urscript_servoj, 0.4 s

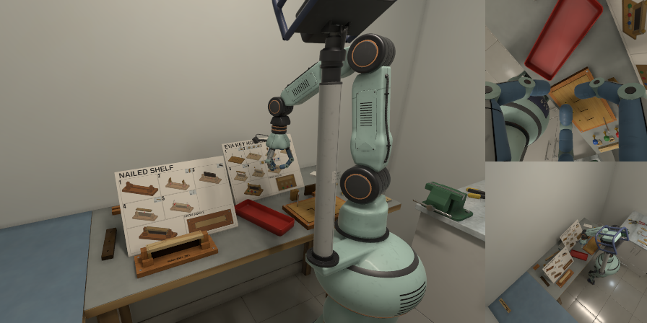R joints -19 -4 125 1 54 81, 311 119 230, -2 4 -100, 47 -88 -4, 31, tips 0 -30 133, 18 10 133, -18 10 133. Torso joints 306. Base. Camera -523 680 634, 84 -41 -35, -44 -90 0
servoj([-0.3387, -0.0641, 2.1831, 0.0131, 0.9362, 1.4130])
rq_move(199)
set_thumb([0.000, -0.030, 0.133])
set_index([0.018, 0.010, 0.133])
set_middle([-0.018, 0.010, 0.133])
set_torso([0.306])
set_base([0.000, 0.000, 0.0000])

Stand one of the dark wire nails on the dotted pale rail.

servoj([-0.0095, -0.0066, 2.1008, 0.0224, 0.9542, 1.3605])
rq_move(221)
set_thumb([0.000, -0.021, 0.133])
set_index([0.014, 0.008, 0.133])
set_middle([-0.014, 0.007, 0.133])
